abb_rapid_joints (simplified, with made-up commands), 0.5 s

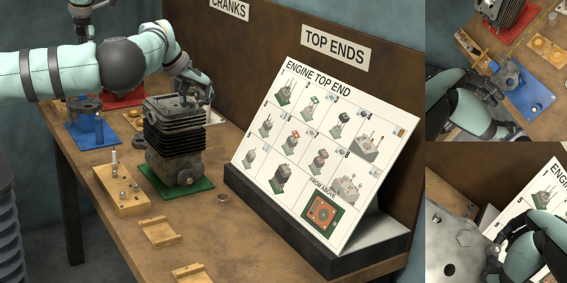R joints 96 45 -81 87 87 -90 107, 617 -111 991, -1 0 -100, 98 -22 -1, 7, tips 13 23 90, 15 51 91, 5 36 55. L joints 119 73 -104 112 -107 104 -67, 455 230 1047, -1 -42 -91, 0 -91 42, 32, tips 13 -16 105, 20 -61 105, 5 -62 105. Torso joints 239. Base. Camera 95 -1165 1477, 42 79 -44, 89 -46 2
T_ROB_R: MoveAbsJ [95.8,45.3,-81.1,86.9,86.8,-89.5,106.8], v10, fine, tool0;
T_ROB_R: g_MoveTo 7.5;
T_ROB_R: Set_thumb [12.8,23.4,90.4];
T_ROB_R: Set_index [15.4,50.8,91.5];
T_ROB_R: Set_middle [5.2,36.1,54.8];
T_ROB_L: MoveAbsJ [119.1,73.4,-103.6,111.7,-106.7,104.1,-66.9], v10, fine, tool0;
T_ROB_L: g_MoveTo 32.5;
T_ROB_L: Set_thumb [12.8,-16.4,104.9];
T_ROB_L: Set_index [20.3,-61.2,105.4];
T_ROB_L: Set_middle [5.1,-61.8,105.3];
Set_torso [239.2];
Set_base [0.0,0.0,0.0];

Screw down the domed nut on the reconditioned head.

T_ROB_R: MoveAbsJ [83.9,48.9,-64.6,76.4,109.6,-66.5,10.2], v150, fine, tool0;
T_ROB_R: g_MoveTo 9.3;
T_ROB_R: Set_thumb [14.2,24.0,90.4];
T_ROB_R: Set_index [15.2,52.6,91.4];
T_ROB_R: Set_middle [5.2,36.6,61.5];
T_ROB_L: MoveAbsJ [119.0,73.4,-103.6,111.7,-106.7,104.0,-67.0], v10, fine, tool0;
T_ROB_L: g_MoveTo 32.6;
T_ROB_L: Set_thumb [12.4,-16.1,104.9];
T_ROB_L: Set_index [20.5,-61.4,105.8];
T_ROB_L: Set_middle [5.0,-62.1,105.2];
